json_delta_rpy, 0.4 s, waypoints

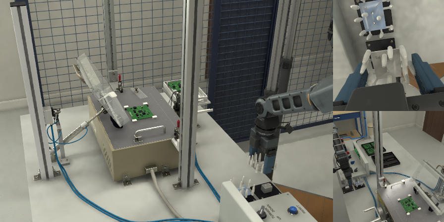R 548 -192 121, 3 -1 -100, -68 -73 -2, 78. Camera 1726 -25 963, -80 -36 -49, -41 91 1

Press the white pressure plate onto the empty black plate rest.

{"arm": {"position": {"x": 3.1, "y": 12.6, "z": -10.6}, "rotation": {"roll": 0.4, "pitch": 1.0, "yaw": 0.7}, "grip": 0.76}}
